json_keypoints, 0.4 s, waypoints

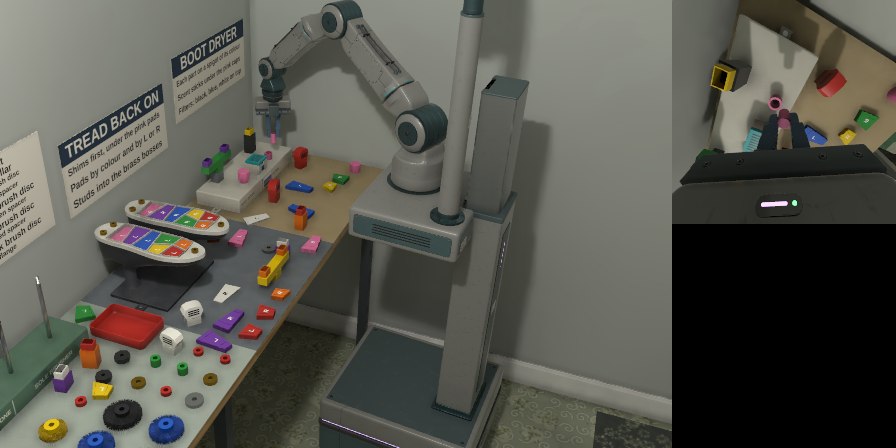R 622 -190 143, 0 1 -100, -83 -56 -1, 17. Base. Camera -484 1774 1174, 35 -78 -52, -91 -42 3
{"arm": {"points": [621.7, -191.0, 263.4, 636.8, -179.5, 143.5, 606.4, -200.1, 143.3]}, "base": [0.0, 0.0, 0.000]}

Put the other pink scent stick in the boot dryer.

{"arm": {"points": [639.0, -183.6, 243.5, 652.7, -173.5, 123.7, 626.3, -191.3, 123.4]}}
